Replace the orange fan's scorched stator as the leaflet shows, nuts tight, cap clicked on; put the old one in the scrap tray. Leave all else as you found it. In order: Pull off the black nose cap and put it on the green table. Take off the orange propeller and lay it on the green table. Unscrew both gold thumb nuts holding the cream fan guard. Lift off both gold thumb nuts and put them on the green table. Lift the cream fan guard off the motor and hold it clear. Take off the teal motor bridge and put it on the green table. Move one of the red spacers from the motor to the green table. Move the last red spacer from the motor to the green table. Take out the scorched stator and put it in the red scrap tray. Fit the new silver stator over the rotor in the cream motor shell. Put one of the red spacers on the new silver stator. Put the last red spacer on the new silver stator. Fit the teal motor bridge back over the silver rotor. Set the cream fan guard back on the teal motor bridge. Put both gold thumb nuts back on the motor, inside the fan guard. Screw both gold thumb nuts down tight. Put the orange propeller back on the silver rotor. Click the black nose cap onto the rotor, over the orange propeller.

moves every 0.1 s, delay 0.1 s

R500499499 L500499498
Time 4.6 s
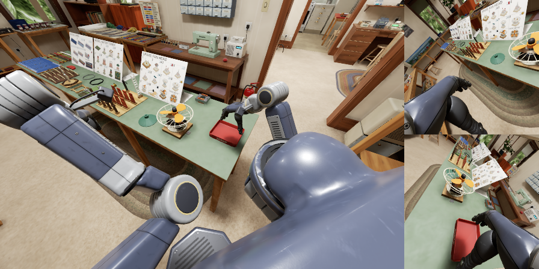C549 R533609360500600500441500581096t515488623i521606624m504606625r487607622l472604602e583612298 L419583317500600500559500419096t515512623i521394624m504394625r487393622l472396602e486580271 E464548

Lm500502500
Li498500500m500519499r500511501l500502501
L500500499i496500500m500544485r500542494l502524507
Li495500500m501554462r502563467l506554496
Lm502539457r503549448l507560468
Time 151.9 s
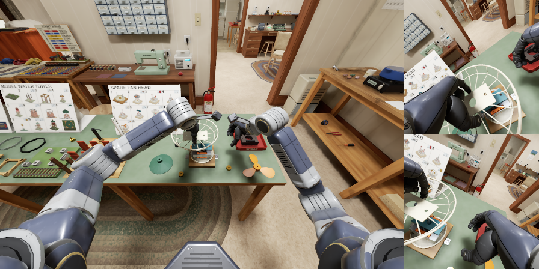C545 R535612354473596501500499600048t515515625i524578625m506578626r490541565l478540558e588612284 L494609356505600500501500400033t515486624i516421625m506455563r490458556l478458551e419590307 E500545

R543490493499499503500r500500501 L508520506
R525494496l500499501 L500523503500500499500
L498523501
R499501501 L497524501
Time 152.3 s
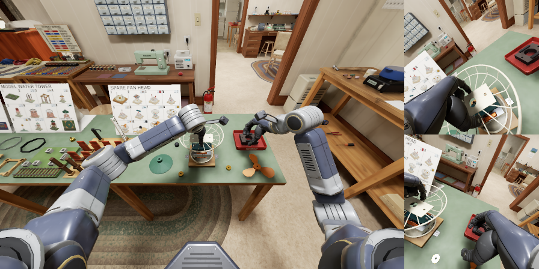C545 R550608351469595500499500600048t515515625i524578625m506578626r490540566l478539559e594613277 L498617358506600500501500400033t515486624i516421625m506455563r490458556l478458551e423592308 E500545

L499522501
L499514501
hold
hold
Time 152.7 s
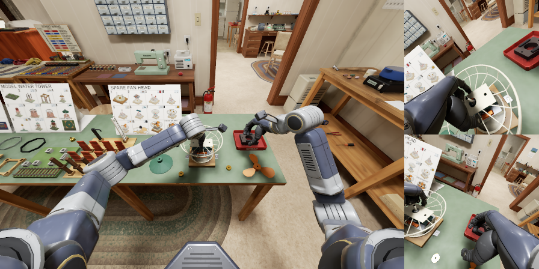C545 R550608351470595500499500600048t515515625i524578625m506578626r490540566l478539560e594613277 L498624358506600500501500400033t515486624i516421625m506455563r490458556l478458551e423597305 E500545

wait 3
Rt500497500i499504501m500496498
Rt500489501i497513501m499479487
Rt500479500i495521500m499471472
Rt500477498i494521497m500474459 L499501501
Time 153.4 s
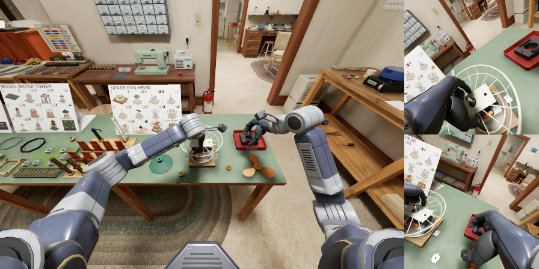C545 R550608351470595500499500600050t515511625i523584627m506570621r490540566l478539560e594613277 L498624358506600500501500400033t515486624i516421625m506455563r490458556l478458551e423597305 E500545

Rt500484498i494513497m501486468
Rt500492498m501495483
Rm500498493
Rm500500495
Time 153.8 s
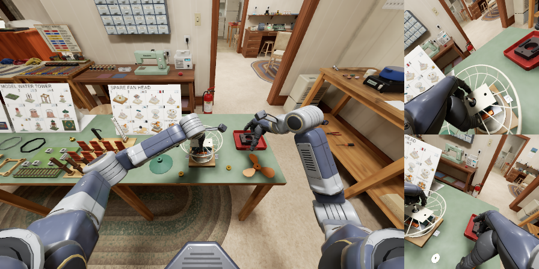C545 R550608351470595500499500600071t515488623i515605624m506543580r490540566l478539560e594613277 L498624358506600500501500400033t515486624i516421625m506455563r490458556l478458551e423597305 E500545

hold
hold
hold
hold
hold
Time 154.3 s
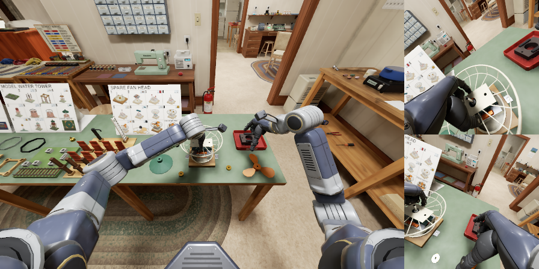C545 R550608351470595500499500600072t515488623i515605624m506543575r490540566l478539560e594613277 L498624358506600500501500400033t515486624i516421625m506455563r490458556l478458551e423597305 E500545

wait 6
L500504501
L501507501
L500508501e503499501
L499508501e502499501
